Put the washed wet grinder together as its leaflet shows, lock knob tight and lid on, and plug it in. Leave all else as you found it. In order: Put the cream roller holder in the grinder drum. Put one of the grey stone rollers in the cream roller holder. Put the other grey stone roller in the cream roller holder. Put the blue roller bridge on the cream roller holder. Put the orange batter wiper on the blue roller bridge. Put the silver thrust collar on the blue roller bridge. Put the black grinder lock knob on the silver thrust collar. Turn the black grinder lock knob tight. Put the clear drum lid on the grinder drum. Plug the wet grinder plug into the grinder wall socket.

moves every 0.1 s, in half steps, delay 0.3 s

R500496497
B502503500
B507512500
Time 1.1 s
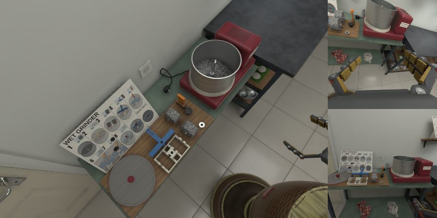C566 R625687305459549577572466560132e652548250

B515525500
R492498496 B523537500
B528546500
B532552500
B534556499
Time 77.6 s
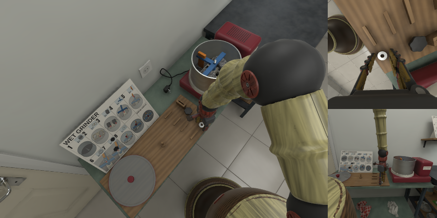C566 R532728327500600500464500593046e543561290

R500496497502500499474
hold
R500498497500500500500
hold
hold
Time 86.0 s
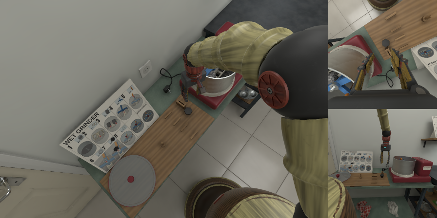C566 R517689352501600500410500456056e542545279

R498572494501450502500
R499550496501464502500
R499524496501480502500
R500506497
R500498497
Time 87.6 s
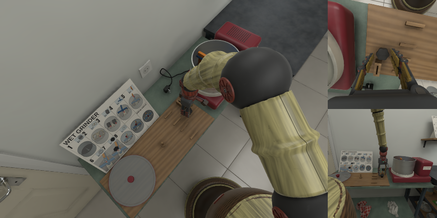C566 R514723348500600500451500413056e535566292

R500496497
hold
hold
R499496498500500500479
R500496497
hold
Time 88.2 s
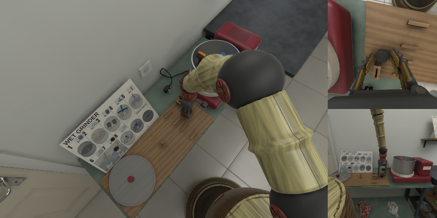C566 R515726348500600500451500413056e534568293

hold
hold
hold
hold
hold
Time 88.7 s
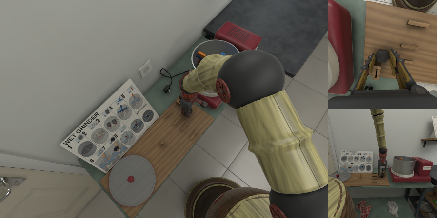C566 R515726348500600500451500413043e534568293

R499496498500500500492
hold
hold
hold
hold
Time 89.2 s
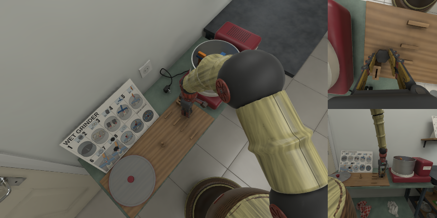C566 R515726348500600500451500413041e534568293

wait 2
R500484497
R500470497
R502446499500492500500
R502430499500482500500
R501406502500466500500
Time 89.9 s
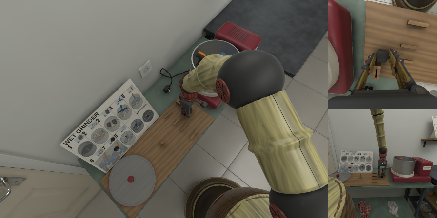C566 R514725348500600500451500413041e534568293

R504394502500454500500
R505386507500446500500
R508384511499444498500
R512386516499444498500
R517386520499446498500
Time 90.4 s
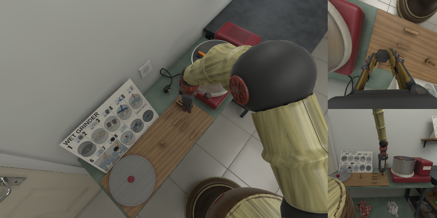C566 R515707348500600501470501405041e537555285

R522390528500446500500
R528394536500444500500
R535402546499444498500
R542412556499444498500
R549428569500446500500
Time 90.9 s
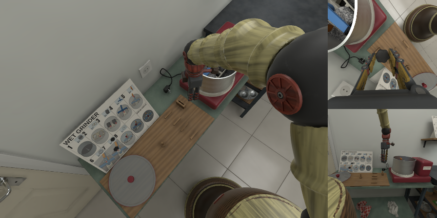C566 R518679353500600501517501402041e544541276

R557446577500446500500
R564470584500446500500
R565488589502444499500
R564512587502444499500
R562524584503446500500
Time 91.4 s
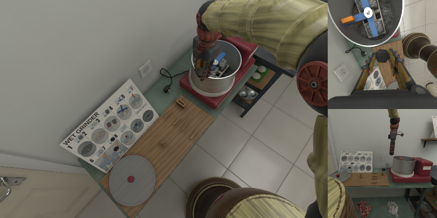C566 R528661366500600500557500418041e551540278

R555538571503450500500
R547544560504454499500
R531540537503466498500
R515528518503478500500
R503512505503490500500
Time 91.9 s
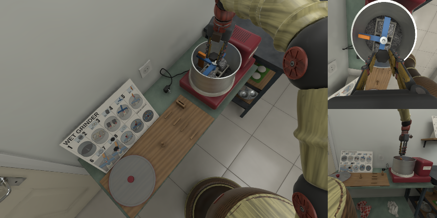C566 R545663390499600499591500458041e557554292

hold
hold
hold
hold
R500502497
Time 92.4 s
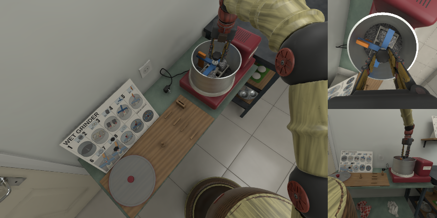C566 R550670396500600500597500475041e559561297

R502508496
R501514494
R499516496
R499514496
R500510497
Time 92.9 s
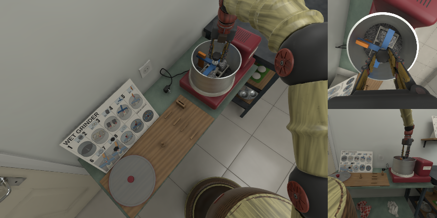C566 R550671396500600500597500474041e559561298

R500502497
R500498497
hold
hold
R500496497500520500500
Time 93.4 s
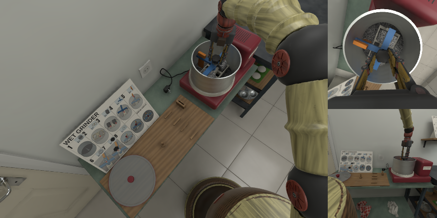C566 R550675395500600500597500474041e559563299

R500498497500542500500
R499498496500574500500
R499498496500600500500
R499498496500614500500
R498498494500616500500
R497498495500616500500
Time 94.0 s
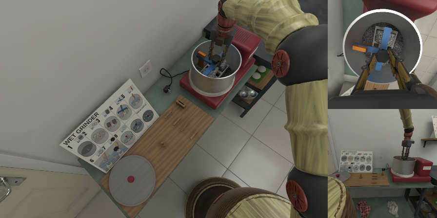C566 R550675395500600500586500450041e559563299

R497498495500616500500
R497498495500616500500
R497498495500616500500
R497498495500616500500
R495498496500616500500
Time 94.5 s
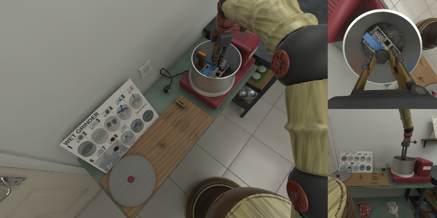C566 R550675396500600500514500401041e558563298

R495498496498616501500
R495498496501616502500
R495498496501616502500
R493498497500616503500
R493498497500616503500
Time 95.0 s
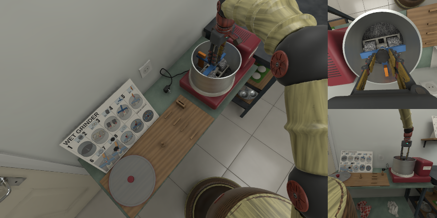C566 R550675396501600500418501443041e558564299

R493498497501616502500
R494498499501616502500
R494498499501616502500
R494498499501616502500
R494498499501616502500
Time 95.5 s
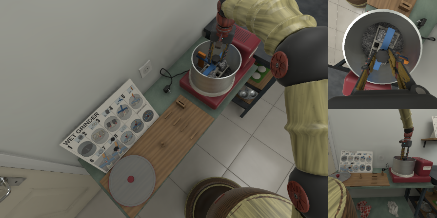C566 R550675396501600500408501540041e558564299

R496498501501616502500
R496498501501616502500
R496498501501616502500
R496498501501616502500
R497498500501616502500
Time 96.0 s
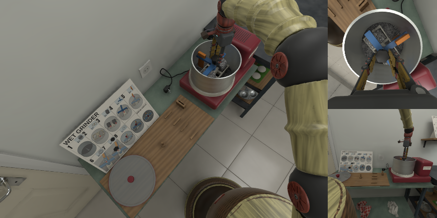C566 R550675396501600499485501599041e558565299

R497498500503614500500
R497498500503596500500
R498498501501570502500
R498498501503538500500
R498498501503516500500
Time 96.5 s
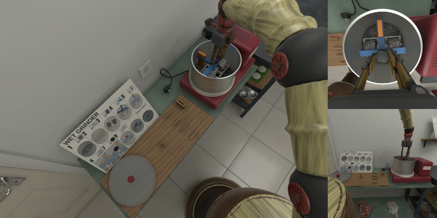C566 R550675395500600499575500566041e559565299

hold
hold
R500496497500500500500
hold
hold
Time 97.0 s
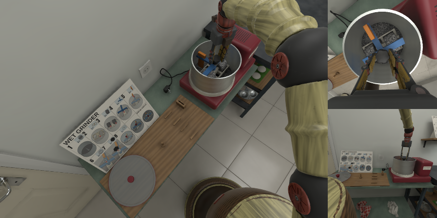C566 R550676395500600500593500537041e559564299

hold
R499494496500500500500
hold
hold
hold
R500496497500500500510
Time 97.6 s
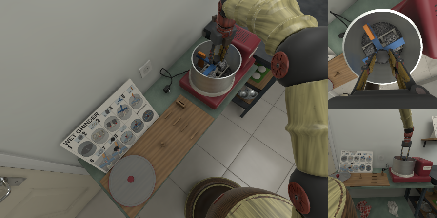C566 R550676395500600500593500536041e559564299

R500496497500496500500
R500498500502492499500
R500498500502486499500
R499498498500480500500
R499496498501466502500
R499496498501448502500
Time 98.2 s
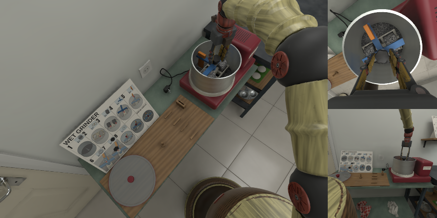C566 R550676396500600500592500539047e559564299

R499496498500420500500
R499496498500400500500
R499496498500388500500
R498496497500386500500
R499496496502386499500
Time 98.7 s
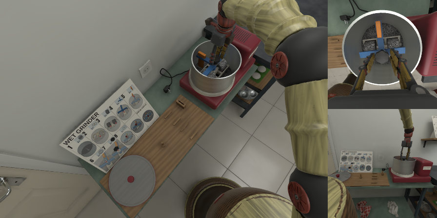C566 R550676396500600500564500577052e559564299

R498496497502386499500
R499496496500386500500
R498496494500386500500
R499496496500386500500
R499496496500386500500
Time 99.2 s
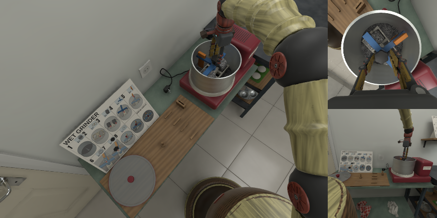C566 R550676396500600500471500596052e558565299

R499496496500386500500
R499496496500386500500
R499496496500386500500
R499496496502386499500
R499496496502386499500
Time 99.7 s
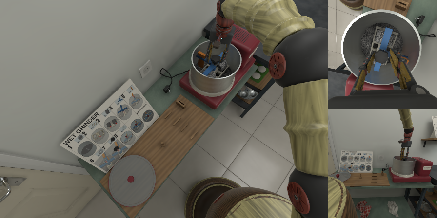C566 R549676396500600499404500528052e558565299

R500494497500386500500
R502494496500386500500
R502496496500386500500
R502496496500386500500
R499496496500386500500
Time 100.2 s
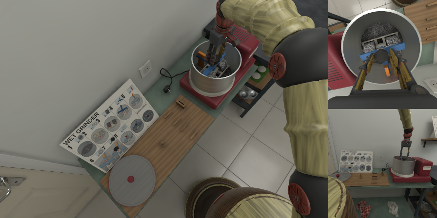C566 R549676396500600500425500434052e558565299

R500496497501386502500
R500496497501386502500
R500496497502386499500
R499496496502384499500
R498496497500384500500
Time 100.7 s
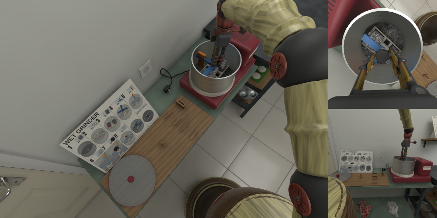C566 R550676396500600500514500401052e558565299

R500496497500390500500
R500496497500408500500
R500494497501430502500
R499496496500460500500
hold
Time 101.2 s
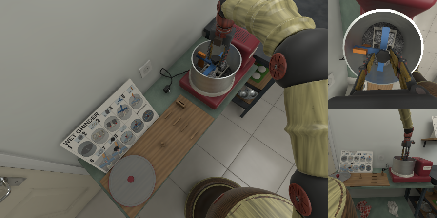C566 R550676396500600500590500457052e558565299

hold
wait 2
R500494497
hold
R499494496
R501494494
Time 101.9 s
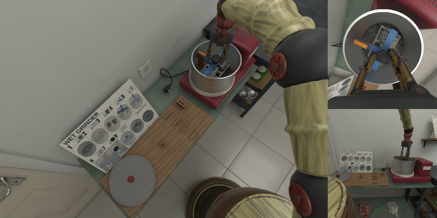C566 R550676396500600500598500480052e558565299

hold
hold
hold
R499496498501502502484
R499496498501504502500
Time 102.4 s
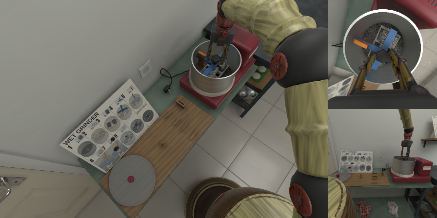C566 R550675396500600500598500479052e559564298

R499496496500510500500
R501496494500518500500
R499496496500536500500
R500496497500554500500
R498496497500580500500
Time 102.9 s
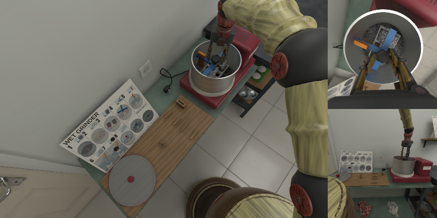C566 R550675396499600500597501476051e559564298

R498496497500600500500
R498496497500612500492
R498496497500614500500
R498496497500614500500
R498496497500614500500
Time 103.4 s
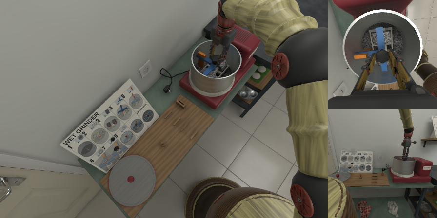C566 R550675396500600500563500423042e559564298

R498496497498616501500
R498496497498616501500
R498496497498614501500
R498496497498614501500
R498496497498614501500
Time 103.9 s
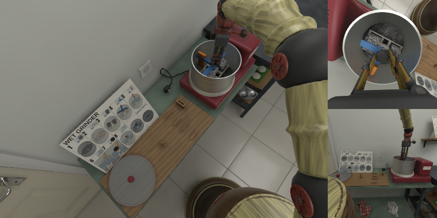C566 R550676396500600500479501402041e558564298

R498496497500616503500
R498496497501616502500
R498496497501614502500
R498496497500614503500
R498496497501614502500
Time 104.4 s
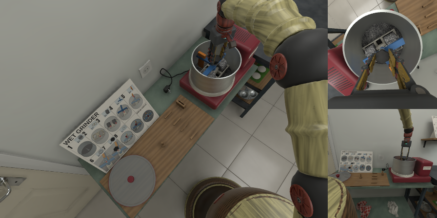C566 R550676396501600500403501474041e558565298

R498496497501616502500
R497496495501614502500
R498496497501614502500
R498496497501614502500
R498496497501616502500
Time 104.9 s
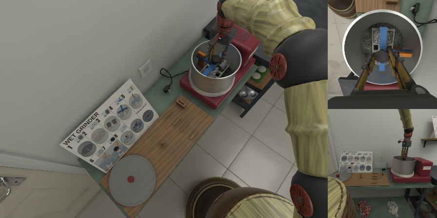C566 R550676396501600499419501559041e558565298

R498496497501616502500
R498496497501614502500
R498496497501614502500
R498496497501614502500
R498496497500612500500
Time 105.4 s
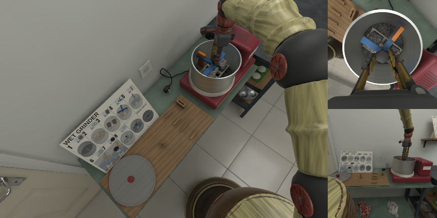C566 R550676396500600499516501599041e559565298

R498496497500594500500
R498496497500570500500
R498496497502540499500
hold
hold
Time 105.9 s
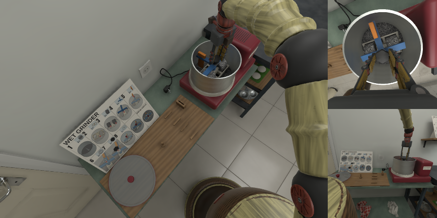C566 R550676396500600500587501549041e559565298

hold
R498496497500498500510
R498496497500494500500
R498496497502488499500
R498496497502480499500
R498496497500464500500
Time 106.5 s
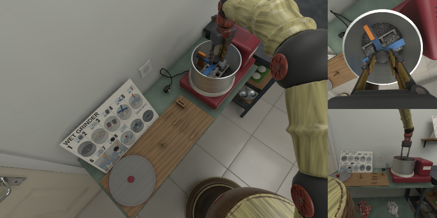C566 R550676396500600499592501538041e559565298

R498496497500444500500
R500496497500420500500
R502496496503400500500
R502496496501388502500
R499496496500386500500
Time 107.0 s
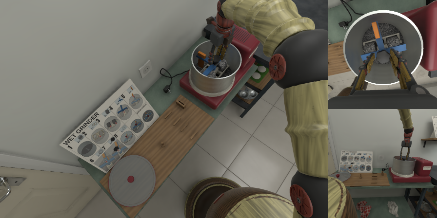C566 R549676396500600499576500565052e558565298

R499496498500386500500
R499496498502386499500
R500496497500386500500
R501494494500386500500
R499496496500386500500
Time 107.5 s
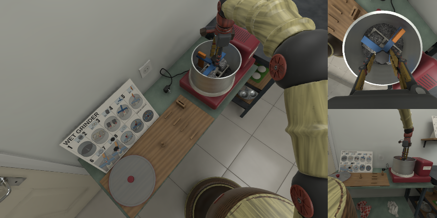C566 R550676396500600499490500600052e559565298

R500496497502386499500
R500496497500386500500
R500494497500386500500
R500496497500386500500
R499496496502384499500
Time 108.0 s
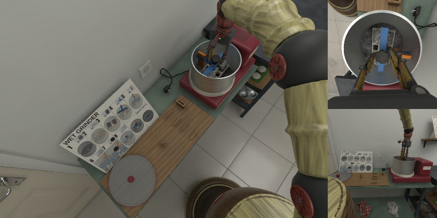C566 R550676396500600500411500546052e558565298

R499496496500386500500
R500494497500386500500
R500496497500386500500
R500496497501386502500
R499496496501386502500
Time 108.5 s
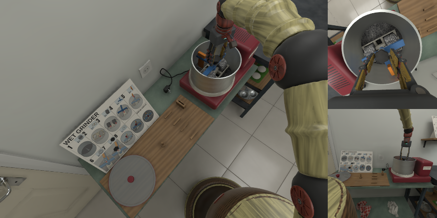C566 R550676395501600499413500450052e558565298

R500494497502386499500
R500496497502386499500
R498496497500386500500
R499496496500386500500
R500496497500386500500
